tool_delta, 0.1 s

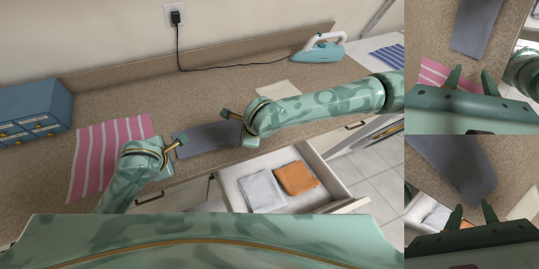R 147 479 297, 4 93 36, 19 -36 91, 43. L -110 481 219, 6 88 47, 36 42 -83, 46. Base. Head 0 58. Camera 1461, 0 85 53, 100 0 0

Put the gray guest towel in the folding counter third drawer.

R516505496508493516505 L491492495496506494500 B500500500
